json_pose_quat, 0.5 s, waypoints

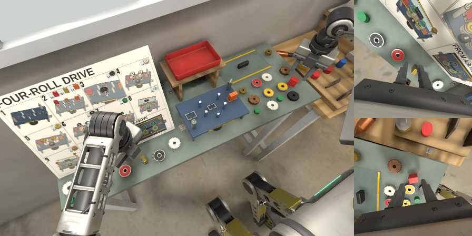R 395 -341 65, 0 0 -100, -93 -38 0, 42. L 438 324 65, 0 1 -100, 45 -89 -1, 26. Camera 211 267 624, 42 -20 -89, -51 -86 -4
{"right": {"position": [0.395, -0.341, 0.065], "rotation": [0.001, -0.829, 0.559, 0.001], "gripper": 0.042}, "left": {"position": [0.438, 0.324, 0.065], "rotation": [0.003, -0.973, -0.229, -0.003], "gripper": 0.026}}

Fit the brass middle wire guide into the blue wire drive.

{"right": {"position": [0.395, -0.343, 0.065], "rotation": [0.002, -0.830, 0.558, -0.003]}, "left": {"position": [0.435, 0.319, 0.062], "rotation": [0.004, -0.979, -0.206, -0.003]}}
